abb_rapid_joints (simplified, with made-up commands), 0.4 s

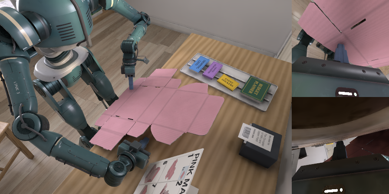R joints 52 34 -64 50 133 -73 78, 542 -157 21, -2 91 -42, -100 -2 0, 0. L joints 24 45 -64 132 35 -77 106, 303 91 -13, 21 -30 -93, 52 -77 37, 0. Torso joints 387. Base. Camera 753 -505 744, -34 57 -75, 85 52 0
T_ROB_R: MoveAbsJ [52.0,34.4,-63.7,50.0,133.0,-73.0,78.2], v10, fine, tool0;
T_ROB_R: g_MoveTo 0.0;
T_ROB_L: MoveAbsJ [24.4,44.7,-63.5,131.5,34.8,-77.2,106.3], v10, fine, tool0;
T_ROB_L: g_MoveTo 0.0;
Set_torso [387.4];
Set_base [0.0,0.0,0.0];

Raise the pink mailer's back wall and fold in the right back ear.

T_ROB_R: MoveAbsJ [52.6,32.7,-66.6,53.7,133.5,-67.7,80.8], v100, fine, tool0;
T_ROB_L: MoveAbsJ [24.7,44.9,-63.2,132.9,35.3,-78.3,106.9], v30, fine, tool0;
Set_base [0.1,0.0,0.0];
